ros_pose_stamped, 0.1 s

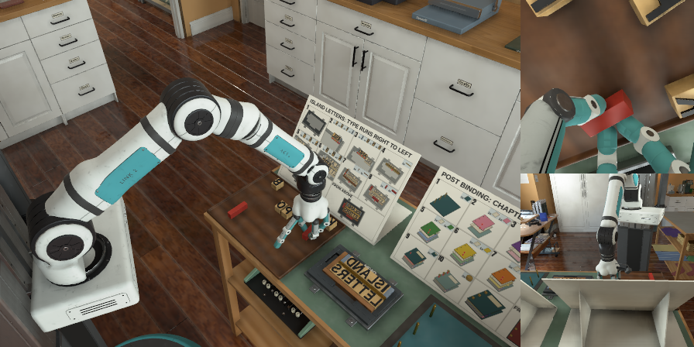R 653 80 33, 0 0 -100, 51 -86 0, 17, tips 0 -16 147, 108 -36 133, 10 14 146, -10 13 147, -108 -35 133. Base. Camera 288 -684 1057, 21 70 -68, 94 -33 -5
pose: {position: {x: 0.6531, y: 0.0801, z: 0.0334}, orientation: {x: -0.964, y: -0.265, z: 0.001, w: 0.000}}
gripper: {position: 0.0166}
thumb: {thumb_x: 0.0000, thumb_y: -0.0157, thumb_z: 0.1470}
index: {index_x: 0.1082, index_y: -0.0355, index_z: 0.1330}
middle: {middle_x: 0.0096, middle_y: 0.0137, middle_z: 0.1462}
ring: {ring_x: -0.0097, ring_y: 0.0133, ring_z: 0.1469}
little: {little_x: -0.1083, little_y: -0.0354, little_z: 0.1329}
base: {forward: 0.0000, left: 0.0000, turn_left: 0.000}

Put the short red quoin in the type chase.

pose: {position: {x: 0.6527, y: 0.0795, z: 0.0523}, orientation: {x: -0.964, y: -0.265, z: 0.001, w: 0.000}}
gripper: {position: 0.0016}
thumb: {thumb_x: 0.0000, thumb_y: -0.0130, thumb_z: 0.1456}
index: {index_x: 0.1052, index_y: -0.0345, index_z: 0.1360}
middle: {middle_x: 0.0096, middle_y: 0.0116, middle_z: 0.1457}
ring: {ring_x: -0.0086, ring_y: 0.0111, ring_z: 0.1457}
little: {little_x: -0.1053, little_y: -0.0344, little_z: 0.1359}
